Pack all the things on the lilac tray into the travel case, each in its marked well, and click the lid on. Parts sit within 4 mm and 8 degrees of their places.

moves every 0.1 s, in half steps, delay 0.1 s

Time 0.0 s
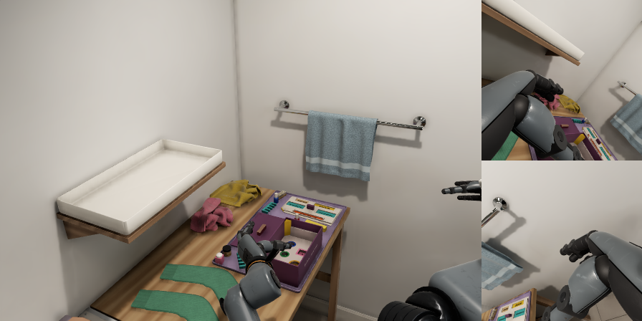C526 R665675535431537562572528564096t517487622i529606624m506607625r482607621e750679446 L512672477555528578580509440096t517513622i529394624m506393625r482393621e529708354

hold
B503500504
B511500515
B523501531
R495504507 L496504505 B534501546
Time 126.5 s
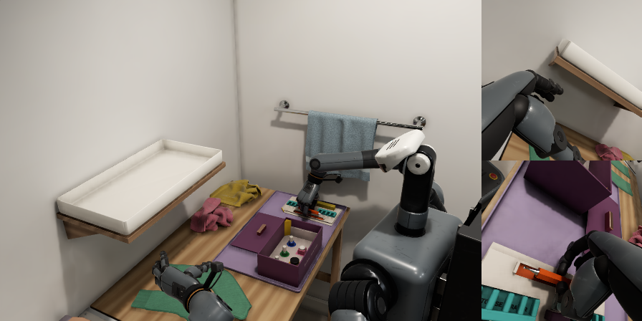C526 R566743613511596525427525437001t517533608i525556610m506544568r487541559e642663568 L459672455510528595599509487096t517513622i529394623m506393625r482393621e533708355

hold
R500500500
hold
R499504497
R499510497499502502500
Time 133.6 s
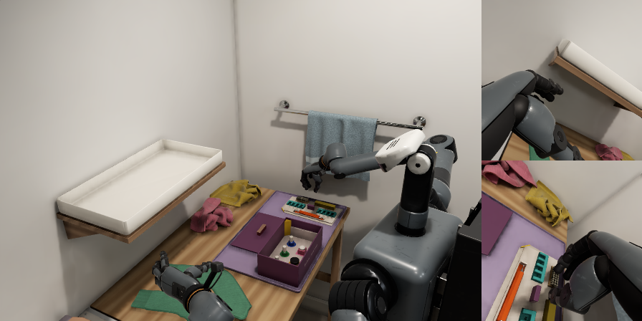C526 R568718621507599510434497575022t517527623i525566625m506566624r487540567e661651559 L459672455510528595599509487096t517513622i529394623m506393625r482393621e533708355

R502514512500536504500e486504509
R503516510498536506500
R501514507498538506500
R502516505499538504500
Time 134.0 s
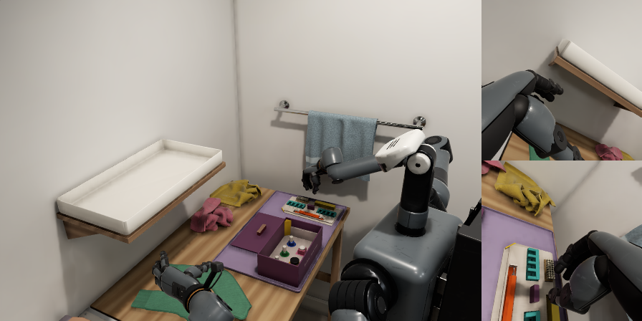C526 R569721624506599508457495590022t517527623i525566625m506566624r487540567e658653561 L459672455510528595599509487096t517513622i529394623m506393625r482393621e533708355

R502516505499536504500
R500518504499536504500
R500516504499536504500
R501516503499536504500
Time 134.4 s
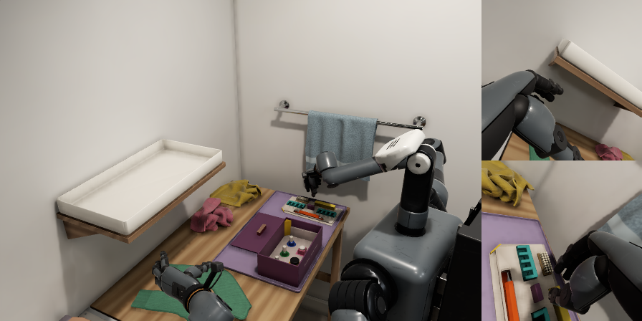C526 R569725625505600506484495599022t517527623i525566625m506566624r487540567e654656563 L459672455510528595599509487096t517513622i529394623m506393625r482393621e533708355

R501518503499536502500
R501518503499536502500
R501516503497536503500
R501516503497536503500
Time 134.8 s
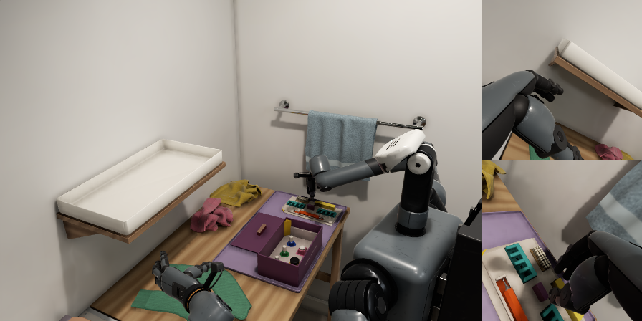C526 R570728625503600504512496599022t517527623i525566625m506566624r487540567e648660566 L459672455510528595599509487096t517513622i529394623m506393625r482393621e533708355

R500516500497536501500
R500516500497536501500
R500516500497534501500
R500514500499530502500
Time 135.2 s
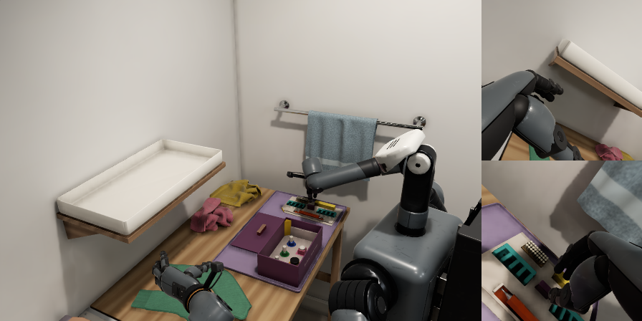C526 R570732625502600501539498592022t517527623i525566625m506566624r487540567e642664568 L459672455510528595599509487096t517513622i529394623m506393625r482393621e533708355

R500510500499522502500
R500506500498512499500
R500502500
R500500500500502500500
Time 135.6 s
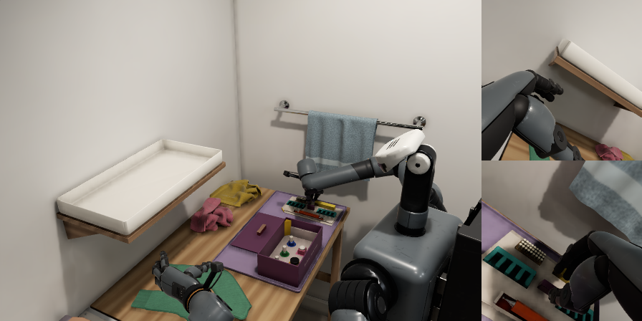C526 R570734625502600500554499584022t517527623i525566625m506566624r487540567e638667569 L459672455510528595599509487096t517513622i529394623m506393625r482393621e533708355

hold
hold
R502516501e497498501
R502534501
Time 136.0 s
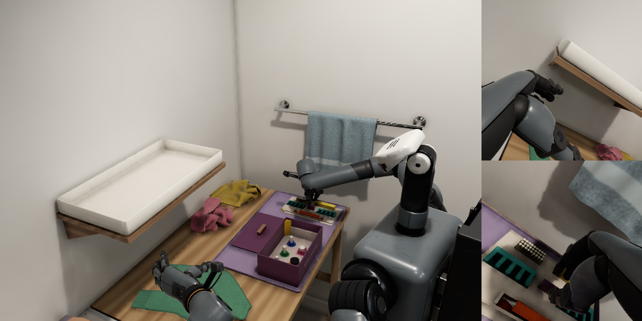C526 R570734625502600500555499584022t517527623i525566625m506566624r487540567e637667569 L459672455510528595599509487096t517513622i529394623m506393625r482393621e533708355

R500536500
R500532500
R500518500
hold
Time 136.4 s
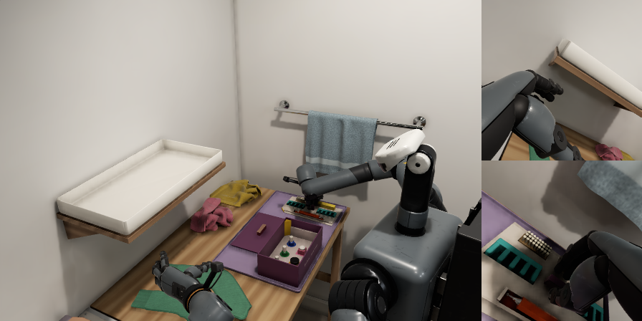C526 R570741625502600500555499584022t517527623i525566625m506566624r487540567e636669569 L459672455510528595599509487096t517513622i529394623m506393625r482393621e534708355

hold
Rt500502500i500498500m500498500
Rt500504500i500495500m500496500
Rm500496500
Rt500504500i500495500m500496500
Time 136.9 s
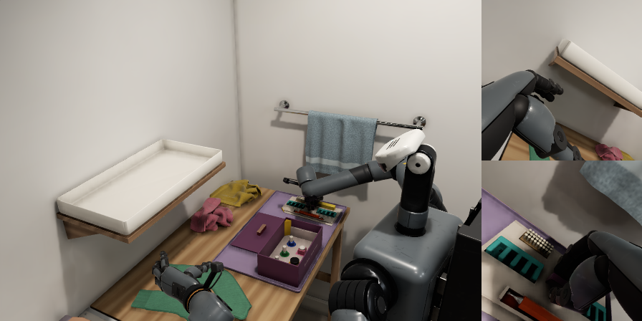C526 R570742625502600500555499584019t517529623i525564625m506564624r487540567e636669569 L459672455510528595599509487096t517513622i529394623m506393625r482393621e534708355

Rt500503500i500495500m500496500
Rt500503500i500495500m500496500
Rt500503500i500495500m500496500
Rt500499500i500499500m500495500
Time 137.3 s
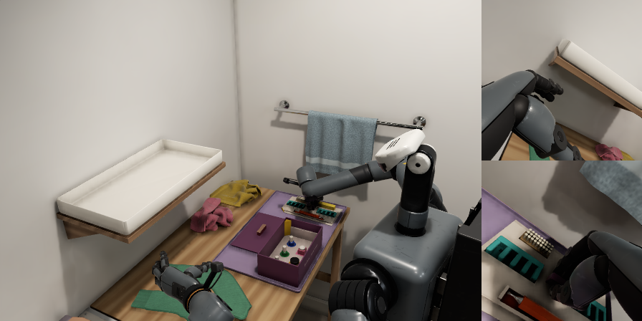C526 R570742625502600500555499584010t517532623i525559625m506559624r487540567e636669569 L459672455510528595599509487096t517513622i529394623m506393625r482393621e534708355

Rt500503499i500498499m500499499
Rt501511497i500495498m500497498r500500498
Rt502519494i499491497m500494497r500500497
Rt502520493i499491496m500493496
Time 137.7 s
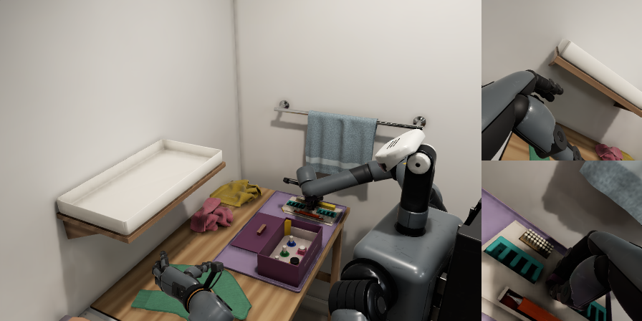C526 R570742625502600500555499584008t517533623i524557625m506558624r487540566e636669569 L459672455510528595599509487096t517513622i529394623m506393625r482393621e534708355

R500496500i499490496m500492496r500500497
R500484500i499489496m500491496r500500497
R500468500
R500464500r500500497
